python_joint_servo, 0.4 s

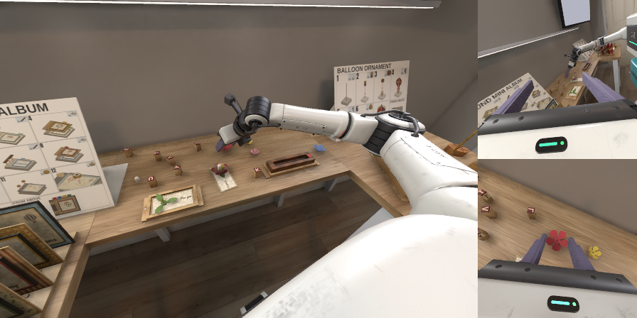R joints 75 54 -75 107 -126 66 48, 609 -238 37, 63 9 -77, 13 -99 0, 57. L joints 12 44 45 111 -55 93 -46, 375 318 279, 42 -90 -7, -89 -40 -21, 128. Torso joints 199. Base. Head -29 42. Camera 144 -41 415, 65 -36 -67, -48 -88 0
right.servo_j([1.303, 0.942, -1.314, 1.859, -2.207, 1.159, 0.845])
right.gripper.move(0.057)
left.servo_j([0.205, 0.763, 0.782, 1.935, -0.964, 1.623, -0.802])
left.gripper.move(0.128)
torso.move(0.199)
base.move(0.000, 0.000, 0.000)
head.move(-0.504, 0.732)

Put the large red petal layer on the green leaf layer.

right.servo_j([1.380, 0.959, -1.288, 2.032, -2.086, 1.220, 0.784])
right.gripper.move(0.054)
left.servo_j([0.202, 0.759, 0.783, 1.936, -0.966, 1.624, -0.806])
torso.move(0.201)
head.move(-0.503, 0.730)
